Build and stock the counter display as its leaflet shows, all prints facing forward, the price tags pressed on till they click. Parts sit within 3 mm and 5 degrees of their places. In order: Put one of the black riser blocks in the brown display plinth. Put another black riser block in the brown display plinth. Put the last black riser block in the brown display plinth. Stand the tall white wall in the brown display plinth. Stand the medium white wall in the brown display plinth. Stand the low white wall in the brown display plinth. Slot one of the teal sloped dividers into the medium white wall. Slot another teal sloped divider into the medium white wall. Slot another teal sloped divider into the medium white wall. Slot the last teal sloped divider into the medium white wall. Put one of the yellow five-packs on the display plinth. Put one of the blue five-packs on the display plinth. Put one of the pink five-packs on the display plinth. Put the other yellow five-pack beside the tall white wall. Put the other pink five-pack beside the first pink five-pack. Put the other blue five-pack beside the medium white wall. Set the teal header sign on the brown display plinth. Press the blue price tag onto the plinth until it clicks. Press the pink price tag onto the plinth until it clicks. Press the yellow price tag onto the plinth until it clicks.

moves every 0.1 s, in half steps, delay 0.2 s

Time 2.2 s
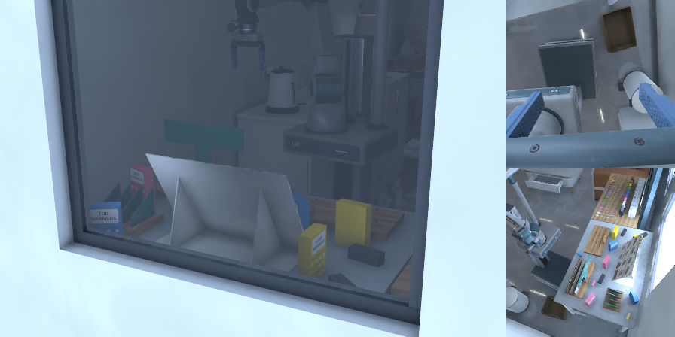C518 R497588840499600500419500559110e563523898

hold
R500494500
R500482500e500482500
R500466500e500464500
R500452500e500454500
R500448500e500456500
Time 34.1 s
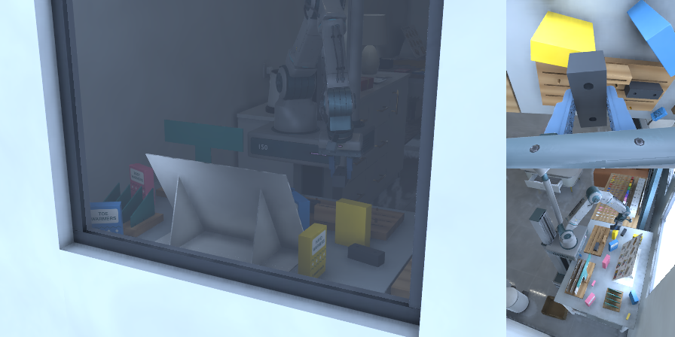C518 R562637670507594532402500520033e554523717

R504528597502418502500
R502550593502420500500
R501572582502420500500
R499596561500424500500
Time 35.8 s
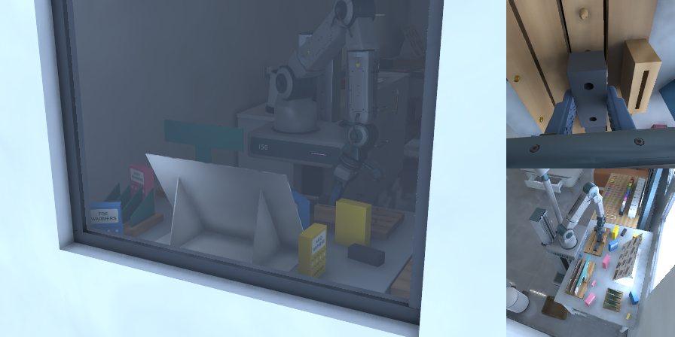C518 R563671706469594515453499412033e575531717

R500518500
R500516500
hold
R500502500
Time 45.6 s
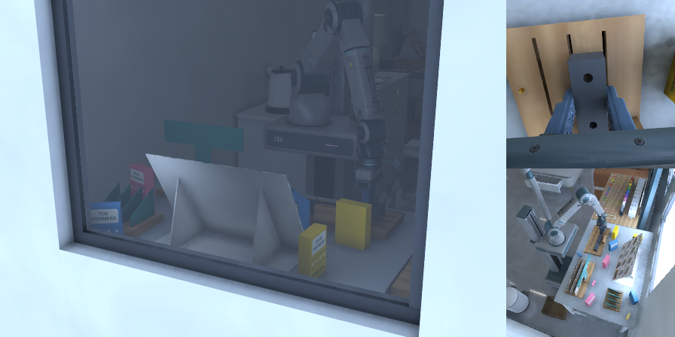C518 R586671693500600498452498412033e570535733

R498510502
R496518501502498500500
R496520501
R498518502500500500500
R500518500
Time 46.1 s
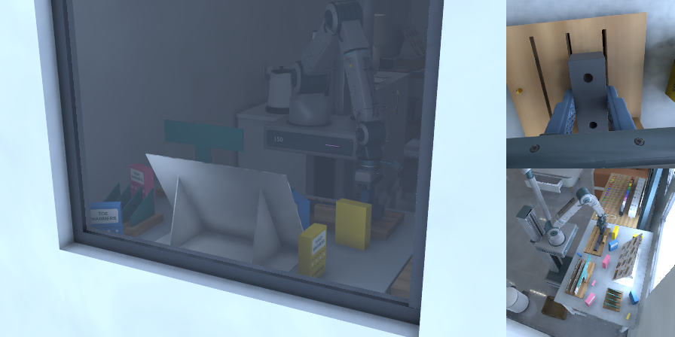C518 R585673693500600499453499412033e570536732

R500516500
R500510500
hold
hold
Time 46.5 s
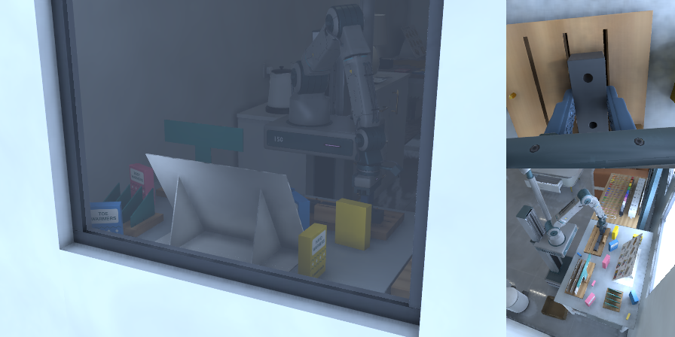C518 R585677694500600499453499412033e570539730

R498500500500500500512
hold
hold
hold
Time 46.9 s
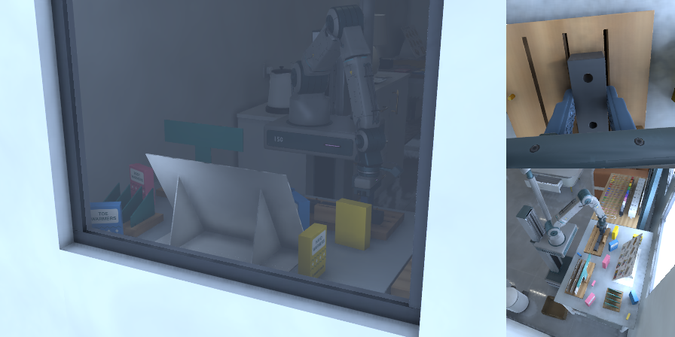C518 R585677694500600499453499412044e570540730

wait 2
R500476500
R497452503
R477440520502500502500
R450442540505500507500
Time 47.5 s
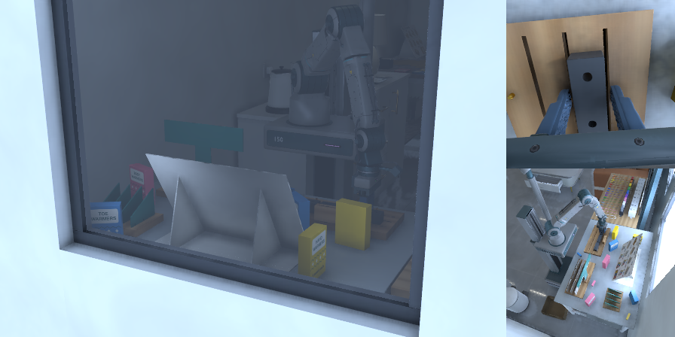C518 R585676693500600499453499412045e570538731

R424450557508500512500
R409458572510500519475
R399466580513500523500
R398470582515500526500
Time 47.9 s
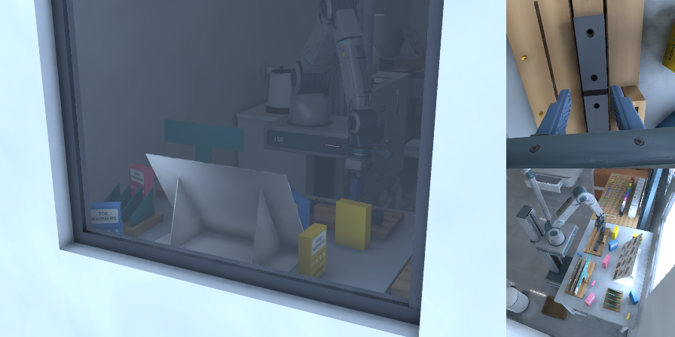C518 R575664701495600501453499412045e566527739

R396472582515500526500
R396472582516500528500
R396472582516500530500
R397474580516500530500e525492516
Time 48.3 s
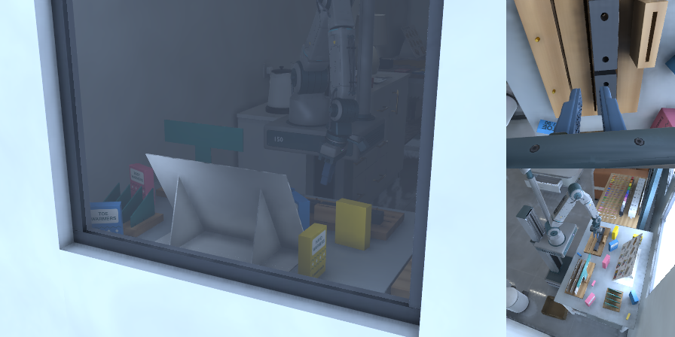C518 R554657718478597511453499412020e565519747

R395474579516500530500
R391474577516500530500
R388480572516500528500
R386486565514500528500
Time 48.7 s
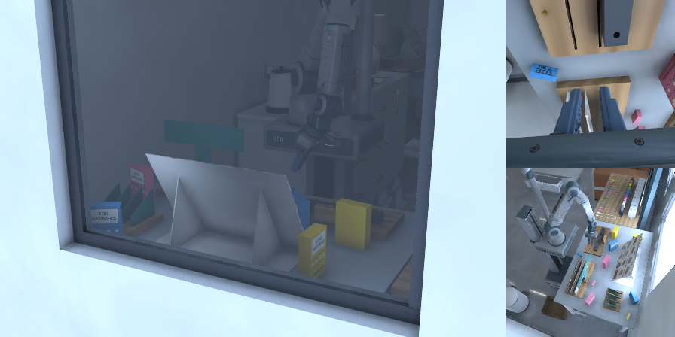C518 R532651735459589522453500412020e569517751

R383498550513500525500
R384508534512500521500
R401518513509500514500
R425524498504498509500
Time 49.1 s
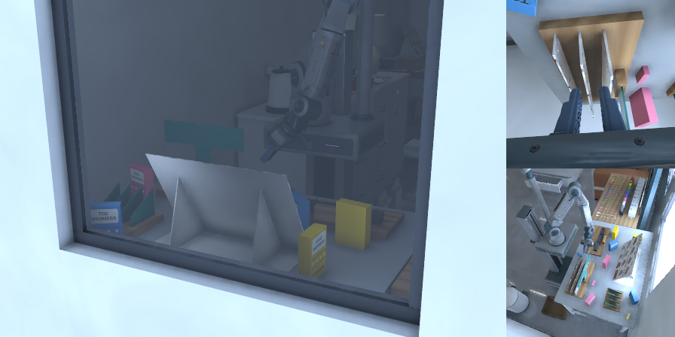C518 R508648749443577530453500412020e570522745

R459516493
hold
R498500498500500502500
hold
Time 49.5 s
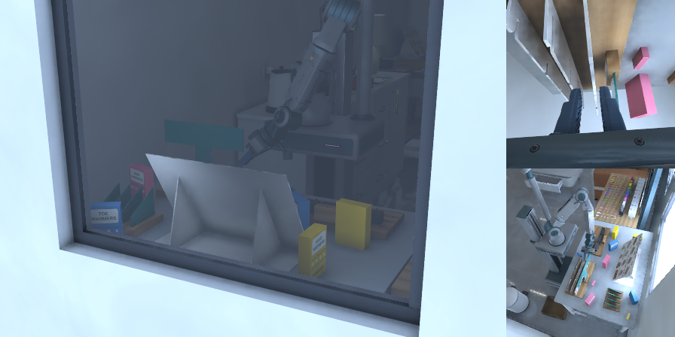C518 R492652750438571533453500412020e568532735

hold
R500522500
R500544502
R500558500
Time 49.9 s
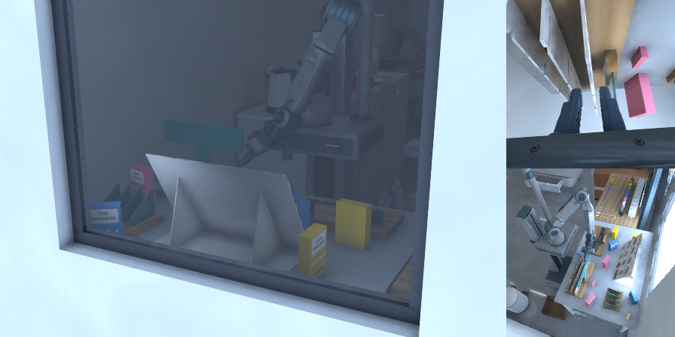C518 R492652750438571533453500412020e569533735

R502558500
R502546502
R500530500
R500516500
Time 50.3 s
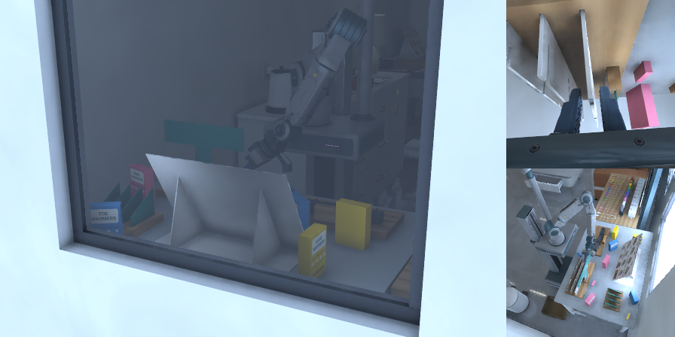C518 R492663750437571533453500412020e572545727

hold
hold
R500498500500500500480
hold
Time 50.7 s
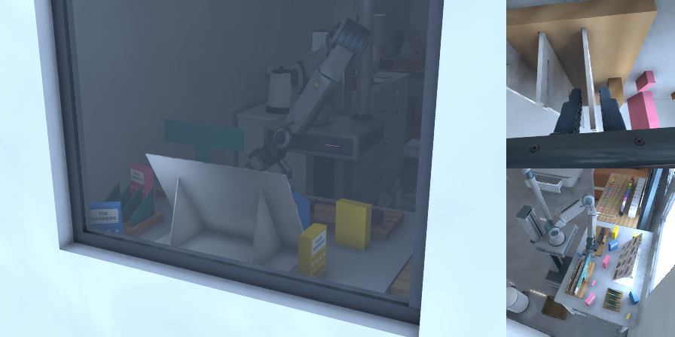C518 R492667750438571533453500412020e573550725

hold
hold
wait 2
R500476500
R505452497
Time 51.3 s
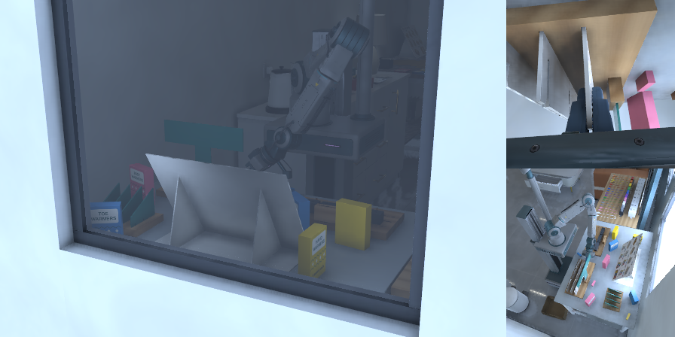C518 R492667750438571533453500412004e573550725

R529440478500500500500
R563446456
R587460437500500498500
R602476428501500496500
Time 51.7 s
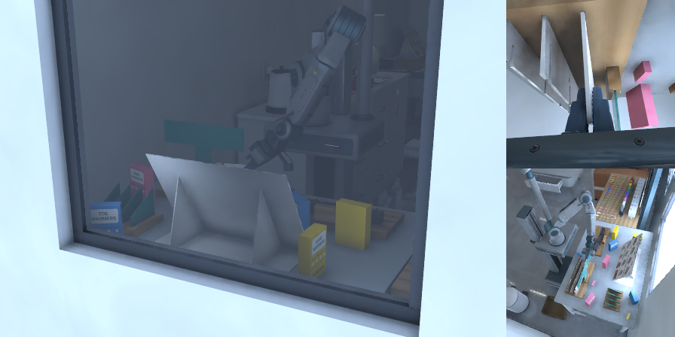C518 R494659749438571533453500412005e571539730

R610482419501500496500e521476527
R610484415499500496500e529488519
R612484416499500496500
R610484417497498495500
